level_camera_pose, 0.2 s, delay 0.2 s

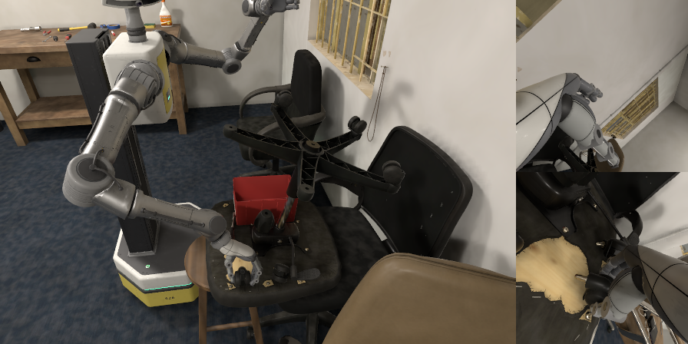R -53 882 659, 0 94 -35, 100 4 9, 42, tips 14 21 134, 25 79 136, 7 79 135, -11 79 132. L 77 196 1355, 0 -2 -100, -98 21 0, 104, tips 9 10 133, 25 -112 135, 7 -113 135, -11 -113 131. Camera 1545, 0 58 82, 100 0 0
R487721415500594465600504509042t500500500i500500500m500500500r500500500 L519549589500498400402521500104t500500500i500500500m500500500r500500500

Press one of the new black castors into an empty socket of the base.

R487713415500594465600504509027t504540487i498478494m500488497r500494499 L519549589500497400402521500104
